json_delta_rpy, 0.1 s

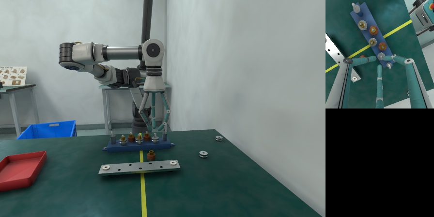R 667 -128 90, 0 0 -100, -28 96 0, 25, tips 0 -19 199, 16 9 199, -16 9 199. Base. Camera 1295 -349 329, -90 37 -24, 38 93 0

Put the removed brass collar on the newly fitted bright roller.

{"arm": {"position": {"x": 18.1, "y": -10.5, "z": -5.2}, "grip": 0.11, "thumb": {"thumb_x": 0.0, "thumb_y": -6.4, "thumb_z": 2.7}, "index": {"index_x": 9.1, "index_y": 4.8, "index_z": 3.8}, "middle": {"middle_x": -9.2, "middle_y": 5.6, "middle_z": 2.8}}}
